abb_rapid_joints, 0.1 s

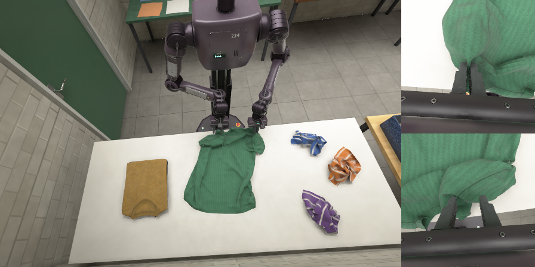R joints 0 18 -68 101 66 -80 3, 312 -64 908, 25 -13 -96, -1 -99 13, 36. L joints -24 24 -20 110 -11 -68 40, 326 187 887, 22 4 -98, -1 -100 -4, 4. Torso joints 943. Base. Camera 880 -112 2014, -45 -5 -89, 6 99 -9
T_ROB_R: MoveAbsJ [0.0,18.4,-67.9,101.3,66.2,-79.7,2.8], vmax, fine, tool0;
T_ROB_R: g_MoveTo 35.6;
T_ROB_L: MoveAbsJ [-24.3,24.5,-20.3,110.3,-11.1,-68.0,39.8], vmax, fine, tool0;
T_ROB_L: g_MoveTo 4.3;
Set_torso [943.0];
Set_base [0.0,0.0,0.0];

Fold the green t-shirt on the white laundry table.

T_ROB_R: MoveAbsJ [-2.3,19.2,-65.0,103.2,64.4,-78.7,2.2], vmax, fine, tool0;
T_ROB_L: MoveAbsJ [-23.1,26.0,-23.2,110.4,-8.6,-68.9,40.4], vmax, fine, tool0;
T_ROB_L: g_MoveTo 2.5;
